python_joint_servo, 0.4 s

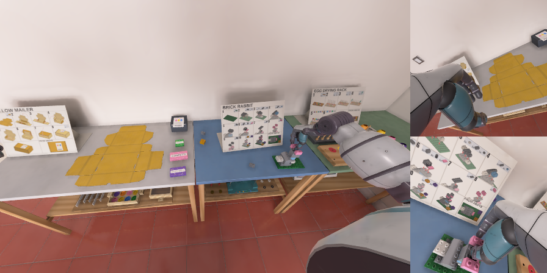R joints -2 57 27 104 50 -70 19, 522 -686 127, -9 2 -100, 94 -34 -9, 11, tips 21 36 154, 23 80 155, 9 54 92. L joints 119 90 -92 121 75 -66 34, 589 479 392, 1 0 -100, -100 0 -1, 36, tips 21 -30 154, 30 -86 154, 5 -87 154. Torso joints 514. Base. Camera 168 -25 711, 69 -23 -69, -32 -95 0
right.servo_j([-0.037, 1.000, 0.465, 1.807, 0.877, -1.214, 0.325])
right.gripper.move(0.011)
right.move_thumb(0.021, 0.036, 0.154)
right.move_index(0.023, 0.080, 0.155)
right.move_middle(0.009, 0.054, 0.092)
left.servo_j([2.077, 1.577, -1.601, 2.103, 1.307, -1.149, 0.587])
left.gripper.move(0.036)
left.move_thumb(0.021, -0.030, 0.154)
left.move_index(0.030, -0.086, 0.154)
left.move_middle(0.005, -0.087, 0.154)
torso.move(0.514)
base.move(0.000, 0.000, 0.000)

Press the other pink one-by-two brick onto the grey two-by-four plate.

right.servo_j([-0.056, 1.008, 0.524, 1.849, 0.893, -1.255, 0.332])
right.gripper.move(0.012)
right.move_thumb(0.022, 0.035, 0.153)
left.servo_j([2.077, 1.576, -1.600, 2.103, 1.307, -1.150, 0.588])
left.move_index(0.030, -0.087, 0.154)
